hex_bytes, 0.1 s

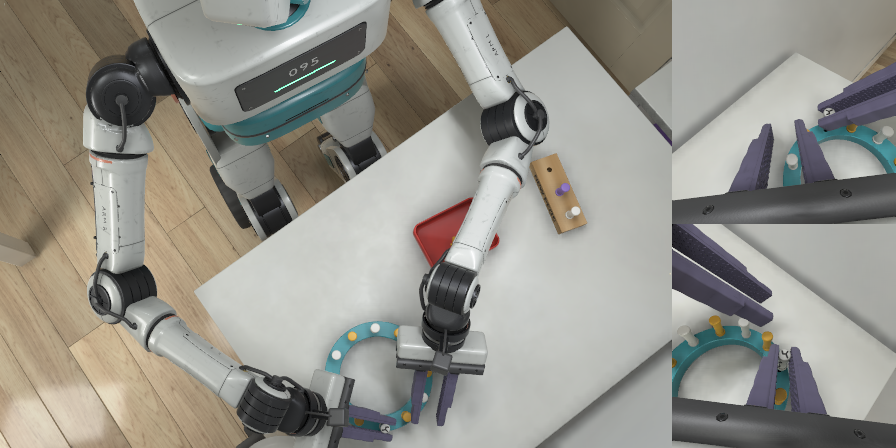R 67 1152 -107, 68 71 -18, -26 0 -96, 14. L 136 1130 -85, -7 70 -71, -100 -1 8, 29. Base. Camera 1221, -1 98 20, 100 1 0

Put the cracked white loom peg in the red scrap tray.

86D7D479D7FF7F57FEFFF78575D7398677FB7A2C57800800800
